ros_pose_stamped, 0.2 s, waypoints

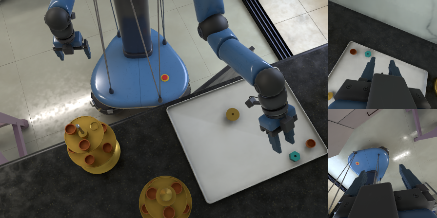R 240 -220 -1, 0 0 -100, 0 -100 0, 94. L 689 451 151, 56 32 -77, 50 -87 0, 41. Base. Camera 910 74 1062, -37 3 -93, 8 100 0
right_pose: {position: {x: 0.2401, y: -0.2198, z: -0.0007}, orientation: {x: -1.000, y: 0.000, z: 0.000, w: 0.000}}
right_gripper: {position: 0.0940}
left_pose: {position: {x: 0.6888, y: 0.4507, z: 0.1512}, orientation: {x: -0.908, y: -0.243, z: -0.330, w: 0.086}}
left_gripper: {position: 0.0408}
base: {forward: 0.0000, left: 0.0000, turn_left: 0.000}

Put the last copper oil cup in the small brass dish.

right_pose: {position: {x: 0.2400, y: -0.2199, z: -0.0007}, orientation: {x: -1.000, y: 0.000, z: 0.000, w: 0.000}}
left_pose: {position: {x: 0.6867, y: 0.5011, z: 0.1308}, orientation: {x: -0.907, y: -0.244, z: -0.331, w: 0.087}}
base: {forward: 0.0000, left: 0.0001, turn_left: 0.000}
